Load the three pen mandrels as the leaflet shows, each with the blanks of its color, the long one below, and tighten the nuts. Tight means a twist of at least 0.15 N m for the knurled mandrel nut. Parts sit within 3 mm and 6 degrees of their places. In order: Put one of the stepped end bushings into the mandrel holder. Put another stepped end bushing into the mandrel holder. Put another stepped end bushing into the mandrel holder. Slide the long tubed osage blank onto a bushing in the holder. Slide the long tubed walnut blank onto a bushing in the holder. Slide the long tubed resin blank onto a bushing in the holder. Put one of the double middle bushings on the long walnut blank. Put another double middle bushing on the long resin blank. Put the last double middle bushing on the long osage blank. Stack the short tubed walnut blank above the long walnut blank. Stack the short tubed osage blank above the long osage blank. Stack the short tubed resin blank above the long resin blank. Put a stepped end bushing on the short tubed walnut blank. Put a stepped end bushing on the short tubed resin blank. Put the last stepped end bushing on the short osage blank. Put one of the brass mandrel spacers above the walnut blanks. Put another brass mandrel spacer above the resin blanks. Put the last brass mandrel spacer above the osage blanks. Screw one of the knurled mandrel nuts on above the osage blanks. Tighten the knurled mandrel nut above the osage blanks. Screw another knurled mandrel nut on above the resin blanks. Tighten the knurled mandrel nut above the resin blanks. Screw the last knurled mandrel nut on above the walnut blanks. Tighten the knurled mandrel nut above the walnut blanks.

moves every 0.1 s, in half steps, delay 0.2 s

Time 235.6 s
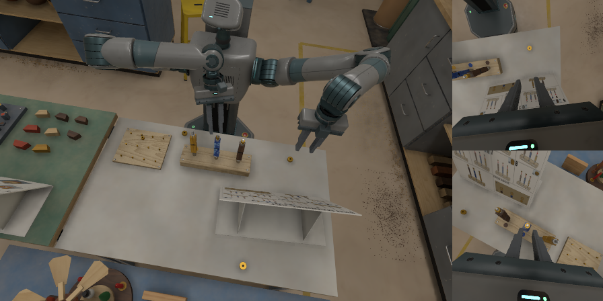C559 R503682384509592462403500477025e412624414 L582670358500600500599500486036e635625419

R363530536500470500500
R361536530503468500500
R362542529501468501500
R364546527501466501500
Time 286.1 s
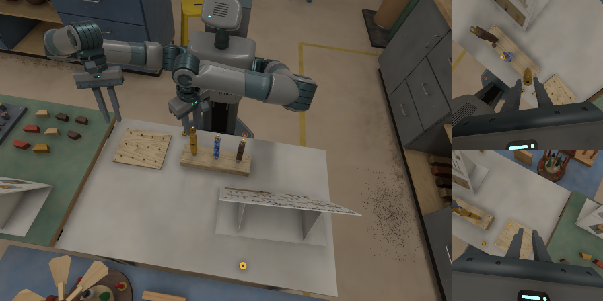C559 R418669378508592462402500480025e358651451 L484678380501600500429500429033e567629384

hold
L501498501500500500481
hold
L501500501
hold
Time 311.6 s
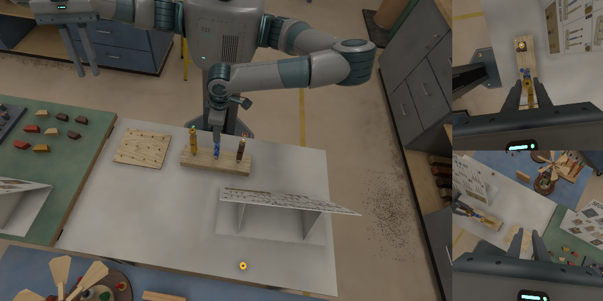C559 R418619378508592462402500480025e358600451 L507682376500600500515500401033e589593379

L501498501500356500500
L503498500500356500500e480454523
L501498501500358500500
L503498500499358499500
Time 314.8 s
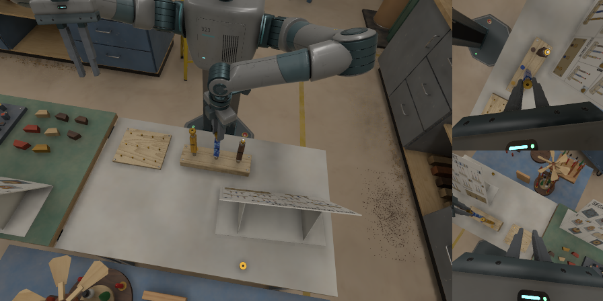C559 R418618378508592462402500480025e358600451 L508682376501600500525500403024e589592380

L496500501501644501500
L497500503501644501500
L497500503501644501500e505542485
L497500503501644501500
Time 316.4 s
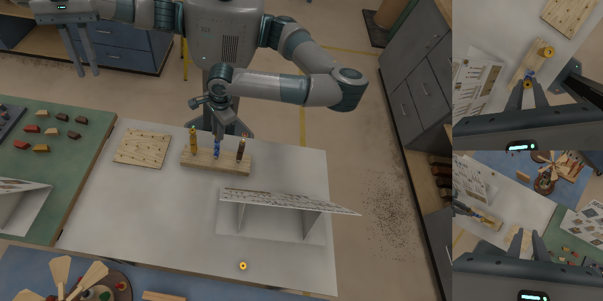C559 R418619378508592462402500480025e358600451 L507682376500600500459500591024e592614372

hold
hold
L503500503500456500515e497488503
L503500503500412500509
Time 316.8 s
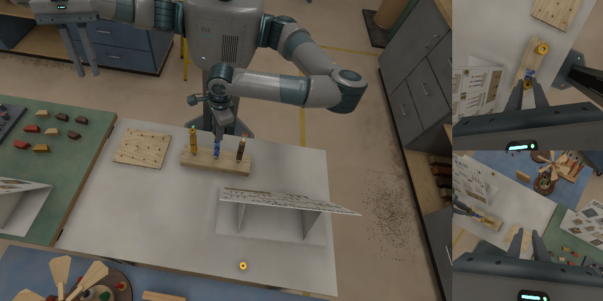C559 R418619378508592462402500480025e358600451 L507682376500600500462500592024e592614372

L501498501500374500500e498472507
L501498501500362500500
L501496501500358500500e497468508
L503498503500358500500
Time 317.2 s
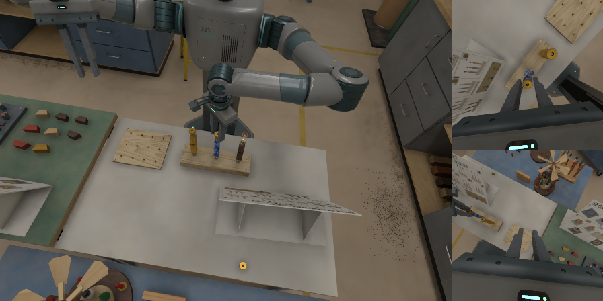C559 R418619378508592462402500480025e358600451 L507682376500600500419500559033e592610373

L501498501500356500500
L503498500500356500500e498468510
L503498500499356501500
L503498503499356501500
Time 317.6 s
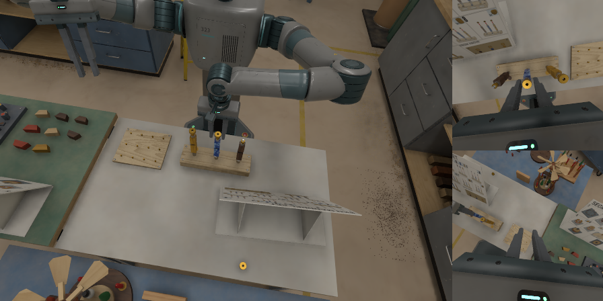C559 R418619378508592462402500480025e358600451 L507682376501600500400501495033e591606375

L503498503499358501500e496466511
L503498503500358500500
L501498501500358500500e494462514
L503498503500356500500
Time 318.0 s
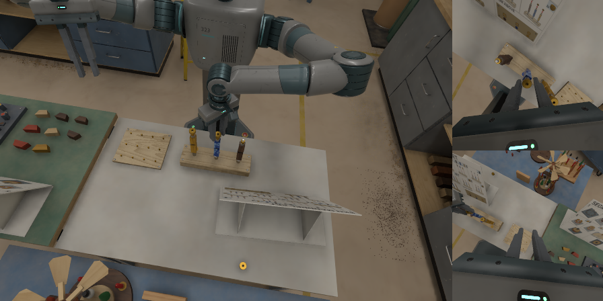C559 R418619378508592462402500480025e358600451 L507682376500600500433500425033e591600377

L501498501499356501500
L501498501499356501500e491460516
L504498502499356501500
L504498502500356500500
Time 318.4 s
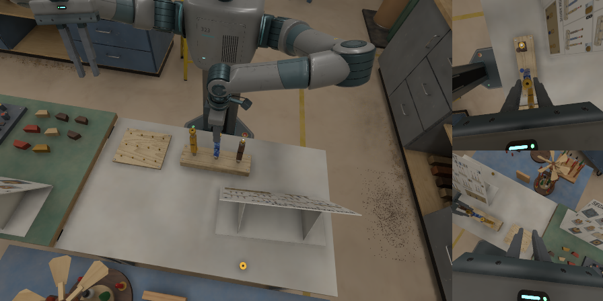C559 R418619378508592462402500480025e358600451 L507682376500600500516500401033e589593379

L503498503500356500500e483456520
L501498501500358500500
L501498501500358500500
L501498501499358501500e477450526
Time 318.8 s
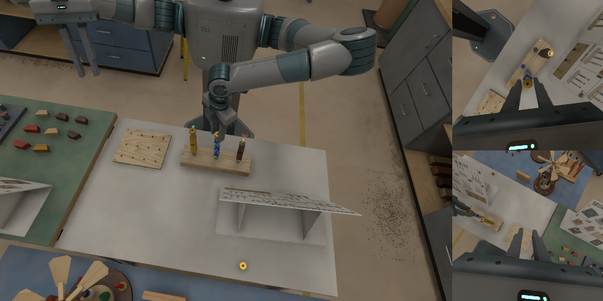C559 R418619378508592462402500480025e358600451 L507682376500600501575500434033e587586382

L504498502500356500500
L504498502499356499500
L503498503500356500500
L501498501499356499500e461446534
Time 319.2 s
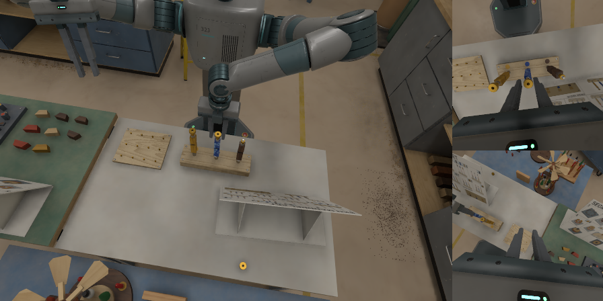C559 R418619378508592462402500480025e358600451 L507682376500600501599500516033e584578387

L501498501500356500500
L503498500500364500500
L503498500500400500500
hold
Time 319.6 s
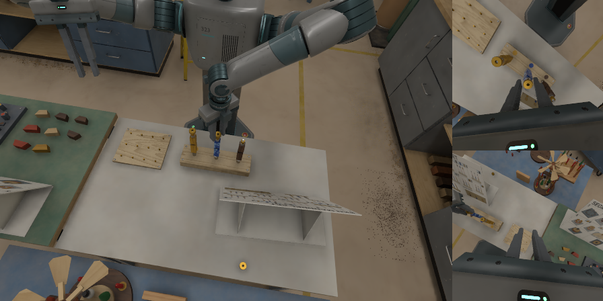C559 R418619378508592462402500480025e358600451 L507682376500600500558500581033e578569392

hold
hold
hold
L503498503
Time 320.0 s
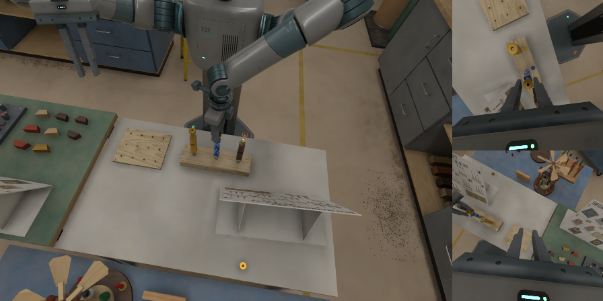C559 R418619378508592462402500480025e358600451 L507682376500600501537500593033e576567395

L503498503500524500467
L503498503500566500500
L501498501499606501500
L503500500499630501500
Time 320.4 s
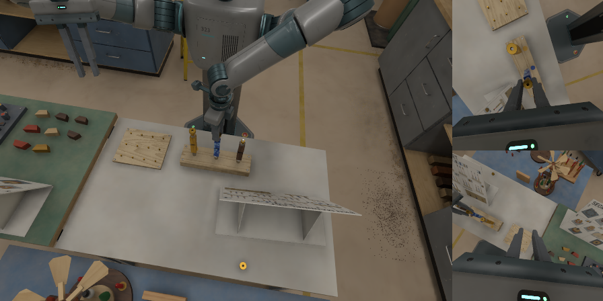C559 R418619378508592462402500480025e358600451 L507682376500600501553499585024e577568394

L501500499499640501500
L500500500500644500500e531558462
L500500500501644501500
L500500500501644501500
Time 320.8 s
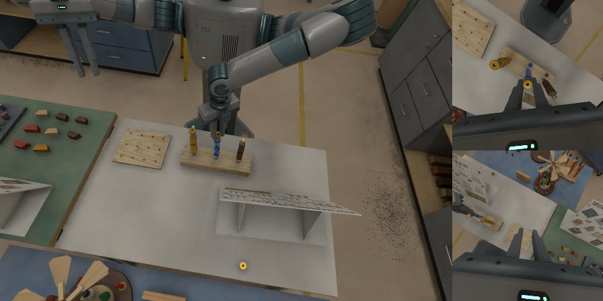C559 R418619378508592462402500480025e358600451 L507682376501600500597499525024e582576388

L500500500501644501500e523554469
L500500500500644503500
L500500500500644503500
L500500500500644503500
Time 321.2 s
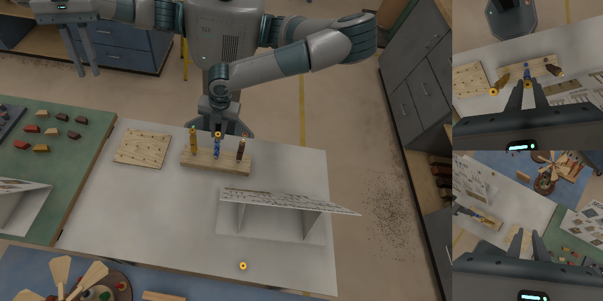C559 R418618378508592462402500480025e358600451 L508682376501600500586499449024e586584383

L499500499501644501500e517550477
L497500500501644501500
L497500500501644501500
L499500501501644501500e511544482
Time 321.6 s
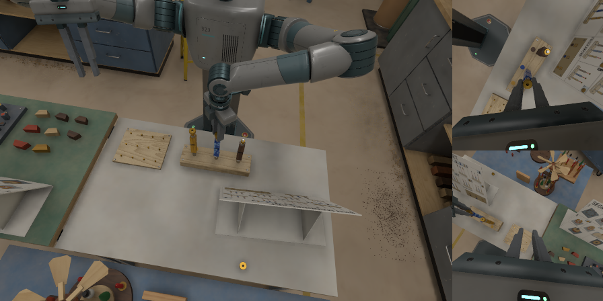C559 R418619378508592462402500480025e358600451 L508682376501600500525500403024e589592380

L499500501501644501500
L499500501501644501500
L499500501501644501500e507544483
L499500501501646501500
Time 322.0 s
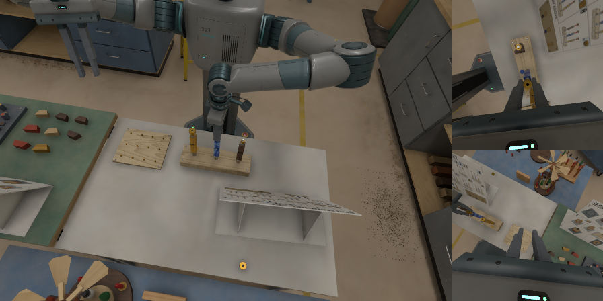C559 R418619378508592462402500480025e358600451 L508682376501600500449500414024e591598377

L497500503501646501500
L497500503501644501500e502540487
L498500504501644501500
L500500503503644500500
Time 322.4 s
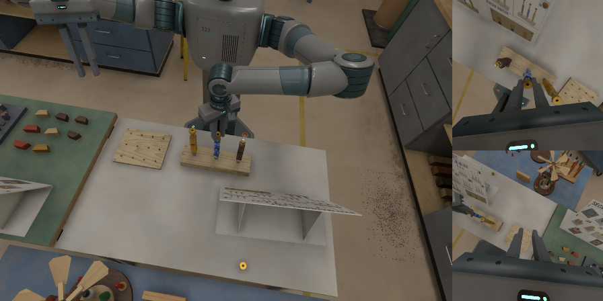C559 R418619378508592462402500480025e358600451 L508682376500600500403500476024e592605375

L500500503500644500500e498538489
L500500503500644500500
L500500503500644500500e498530491
L500500503500644500500
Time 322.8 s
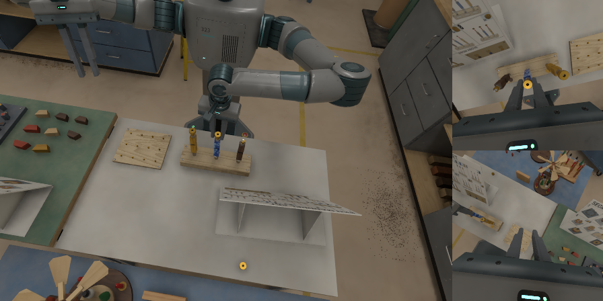C559 R418619378508592462402500480025e358600451 L507682376500600500415500552024e592610373

L500500503500622500500
L500500503500580500500
hold
hold
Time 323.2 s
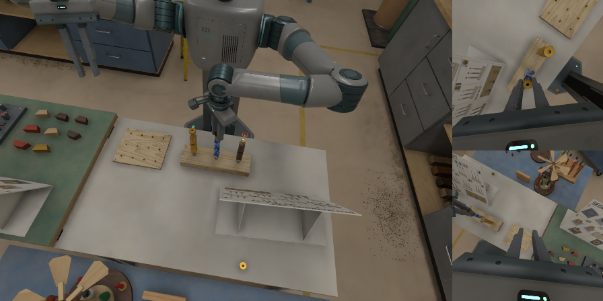C559 R418619378508592462402500480025e358600451 L507682376500600500458500591024e592614372

hold
hold
L501500501500456500514e500486503
L501500501500412500509
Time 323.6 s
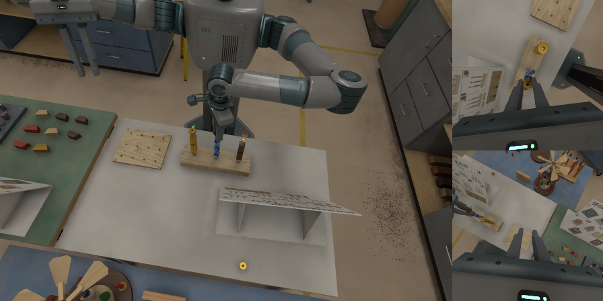C559 R418619378508592462402500480025e358600451 L507682376500600500463500593024e592615372

L501498501500374500500
L503498503500362500500
L503498503500358500500e501472507
L504498502500356500500
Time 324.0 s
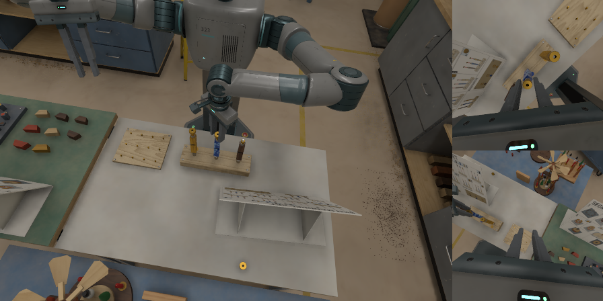C559 R418619378508592462402500480025e358600451 L507682376500600500420500560033e592611373

L503498503500356500500
L501498501500356500500e498468510
L501498501499356501500
L503498500499356501500
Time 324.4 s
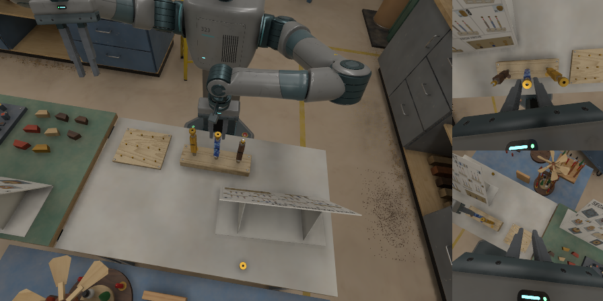C559 R418619378508592462402500480025e358600451 L507682376501600500401501486033e591606374

L504498502499356501500e496466511
L504498502500356500500
L503498503500356500500e492462512
L503498503500356500500
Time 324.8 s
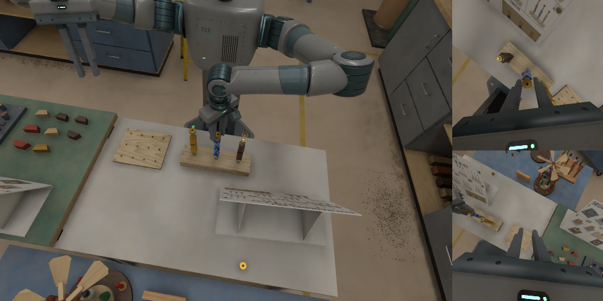C559 R418619378508592462402500480025e358600451 L507682376500600500449500414033e591600376

L501498501499356501500e491460516
L501498501499356501500
L503498503500358500500
L503498503500358500500e486458518
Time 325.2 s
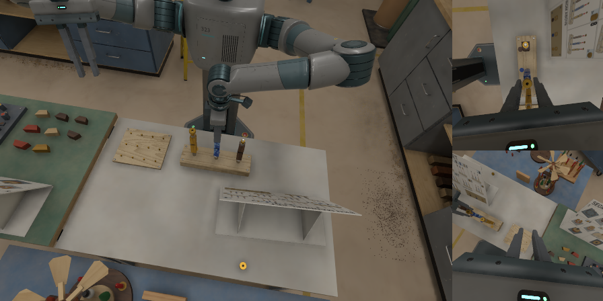C559 R418619378508592462402500480025e358600451 L507682376500600500525500403033e590594379

L503498500500356500500
L503498500500356500500
L501498501499356501500e480454523
L503498503499356501500
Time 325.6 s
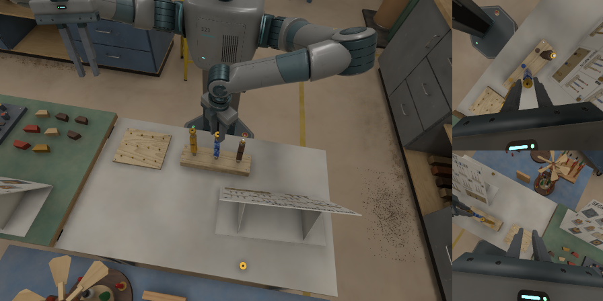C559 R418619378508592462402500480025e358600451 L507682376500600501581500441033e587587382

L503498503499356499500
L503498503500356500500e471450528
L501498501500356500500
L503498500500356500500
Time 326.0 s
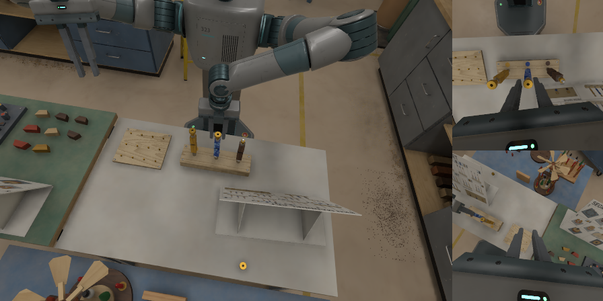C559 R418619378508592462402500480025e358600451 L507682376500600500599500516033e584579386

L504498502500358500500
L504496502500364500500
L503496500499400499500
hold
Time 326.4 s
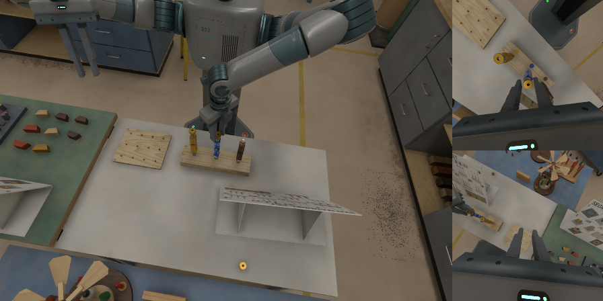C559 R418619378508592462402500480025e358600451 L507682376500600500552500586033e579571391

L501498501500478500500
hold
hold
hold
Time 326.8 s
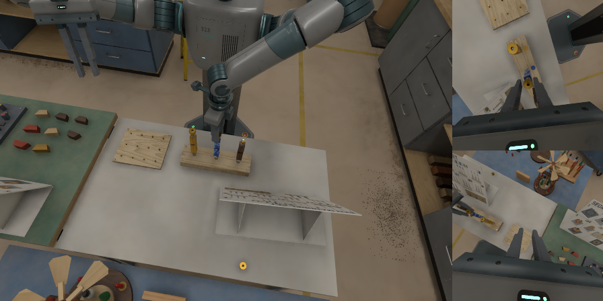C559 R418619378508592462402500480025e358600451 L507682376500600500537500593033e576568394

L503500503500544500467
L503500503500588500500
L503500500500626500500e532550464
L503500500500640500500
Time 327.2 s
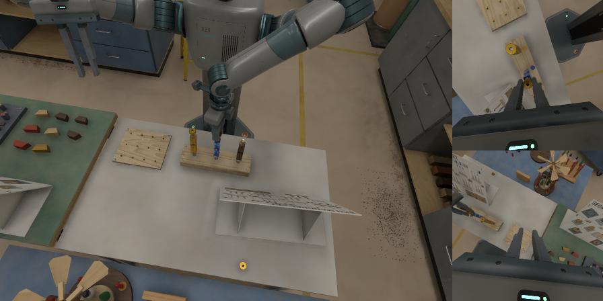C559 R418619378508592462402500480025e358600451 L507682376500600500552499585024e578570392

L500500500500644500500
L500500500501646501500
L500500500501646501500e528558465
L500500500501646501500
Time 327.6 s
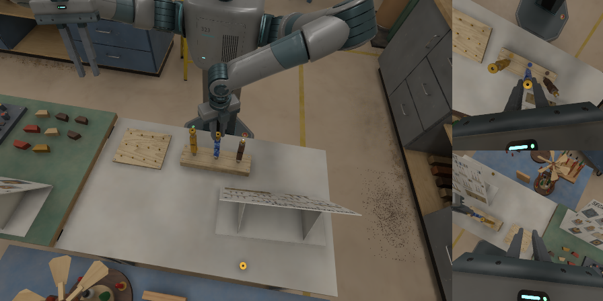C559 R418619378508592462402500480025e358600451 L507682376501600500597499525024e583578387

L500500500500644503500
L500500500500644503500
L500500500500646503500e518552476
L500500500501646501500
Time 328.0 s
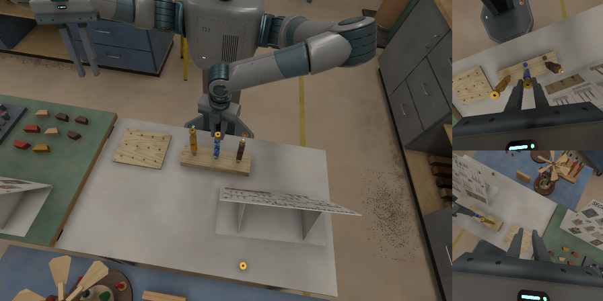C559 R418619378508592462402500480025e358600451 L508682376501600500586499449024e587586382

L497500500501646501500
L497500500501646501500e511550479
L499500501501646501500
L499500501501646501500
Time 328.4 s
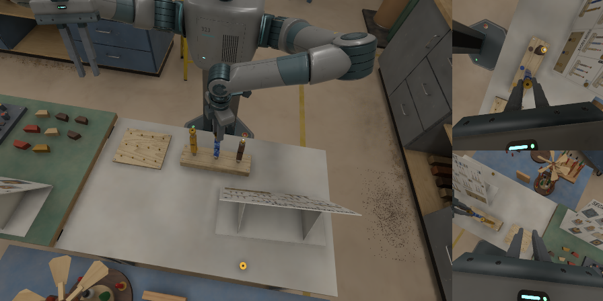C559 R418619378508592462402500480025e358600451 L508682376501600500524500403024e589594379

L499500501501646501500e509544484
L499500501501646501500
L499500501501646501500
L497500503501644501500e502544485
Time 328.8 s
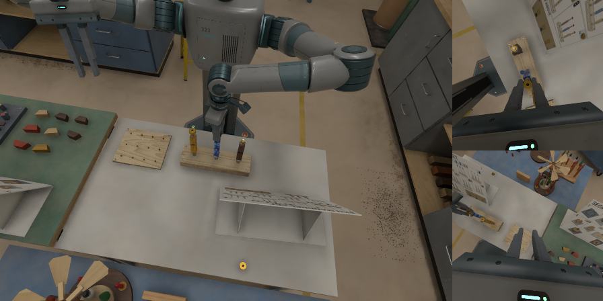C559 R418619378508592462402500480025e358600451 L508682376501600499447500415024e591600377

L497500503503644500500
L498500504503644500500e499538487
L500500503503646500500
L500500503501646501500e502534490
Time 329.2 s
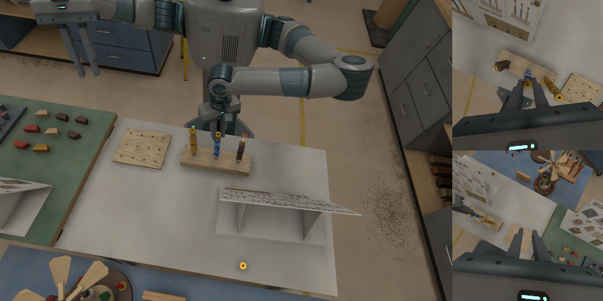C559 R418619378508592462402500480025e358600451 L508682376500600500403500477024e592606375

L500500503500646500500
L500500503500646500500
L500500503500646500500e499536490
L500500503500638500500
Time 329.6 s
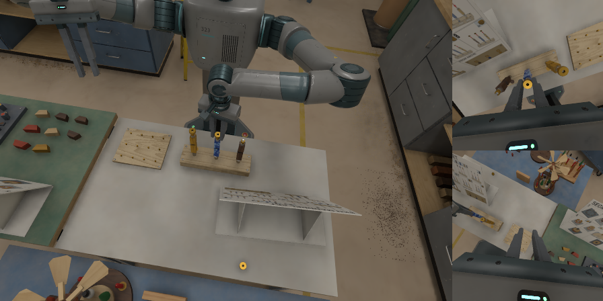C559 R418619378508592462402500480025e358600451 L507682376500600500416500554024e592611373

L500500503500602500500
hold
hold
hold
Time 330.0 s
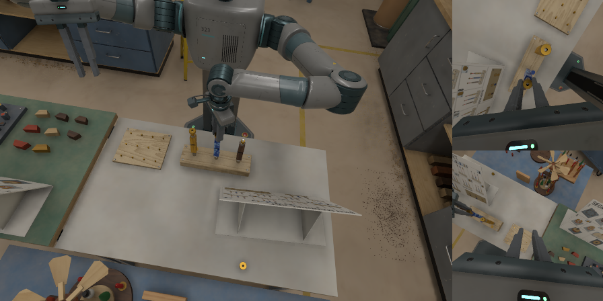C559 R418619378508592462402500480025e358600451 L507682376500600500462500593024e592615372

hold
hold
L501500501500458500514e500488503
L501500501500414500509
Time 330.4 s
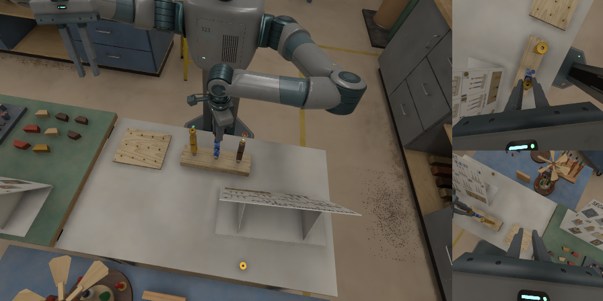C559 R418619378508592462402500480025e358600451 L507682376500600500465500594024e592615372

L501494501500376500500
L503486503500362500500e499466508
L503482503500360500500e501462510
L503480503499358501500e501458513
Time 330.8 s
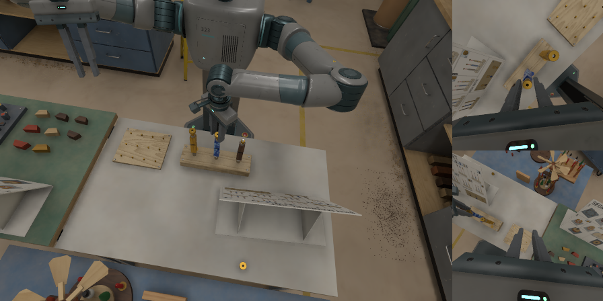C559 R418619378508592462402500480025e358600451 L507682376501600500422500562033e592612373

L504482502500358500500e501460513
L503482500499358501500e499460514
L503486500500358500500e498462513
L501492501500358500500e498462513
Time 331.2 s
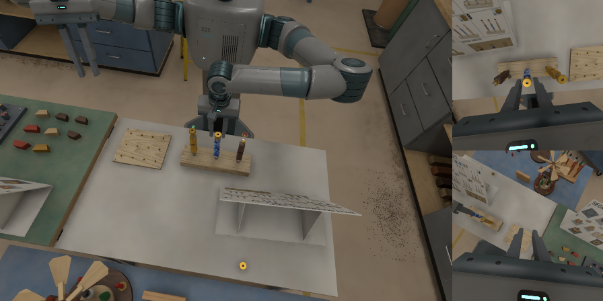C559 R418619378508592462402500480025e358600451 L507679376500600500401500490033e592604375

L501494501500358500500e495464512
L503498503500358500500
L501498501499358501500
L503498503499358501500e495462515
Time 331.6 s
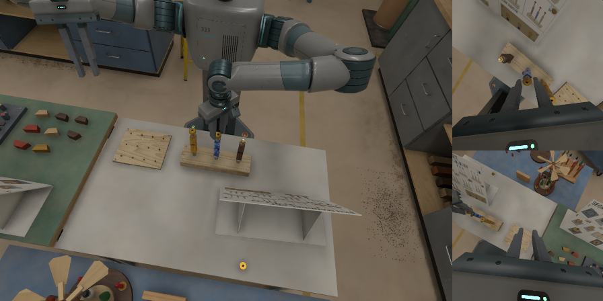C559 R418619378508592462402500480025e358600451 L507678376501600500444501417033e591598377

L504498502499358501500
L503498503500358500500e489456518
L501498501500360500500
L501498501500360500500
